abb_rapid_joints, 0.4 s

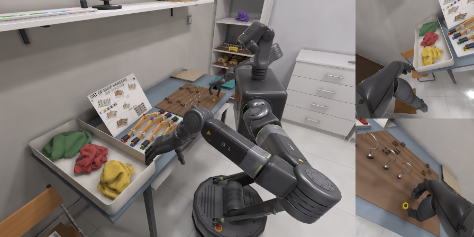R joints 74 131 -109 117 66 -17 27, 172 -592 74, 0 0 -100, 92 -40 0, 34, tips 15 22 124, 23 72 126, 7 71 126, -10 40 66, -21 40 59. L joints 66 101 -42 131 86 -71 36, 354 381 295, 0 0 -100, -100 0 0, 96, tips 15 12 123, 21 -106 124, 4 -106 125, -13 -107 122, -28 -104 102. Torso joints 252. Base. Camera 233 851 806, 14 -81 -57, -99 -17 0
T_ROB_R: MoveAbsJ [73.8,130.6,-109.4,117.3,66.1,-17.0,26.6], vmax, fine, tool0;
T_ROB_R: g_MoveTo 34.0;
T_ROB_R: Set_thumb [15.1,22.4,124.4];
T_ROB_R: Set_index [23.3,71.6,125.7];
T_ROB_R: Set_middle [6.7,71.2,125.7];
T_ROB_R: Set_ring [-9.7,40.0,65.9];
T_ROB_R: Set_little [-21.2,39.5,59.1];
T_ROB_L: MoveAbsJ [65.6,100.7,-41.9,131.2,86.2,-70.7,36.0], vmax, fine, tool0;
T_ROB_L: g_MoveTo 96.0;
T_ROB_L: Set_thumb [15.1,12.0,123.1];
T_ROB_L: Set_index [21.1,-105.7,124.2];
T_ROB_L: Set_middle [4.0,-106.2,125.3];
T_ROB_L: Set_ring [-12.5,-106.9,121.5];
T_ROB_L: Set_little [-28.1,-104.4,102.2];
Set_torso [251.8];
Set_base [0.0,0.0,0.0];

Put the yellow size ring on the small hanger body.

T_ROB_R: MoveAbsJ [83.0,128.8,-118.9,114.5,56.3,-17.6,31.7], vmax, fine, tool0;
T_ROB_R: g_MoveTo 32.6;
T_ROB_R: Set_thumb [15.2,23.9,124.4];
T_ROB_R: Set_index [23.3,69.6,125.7];
T_ROB_R: Set_middle [6.7,69.3,125.6];
T_ROB_R: Set_ring [-9.8,40.5,65.5];
T_ROB_R: Set_little [-21.8,39.6,58.4];
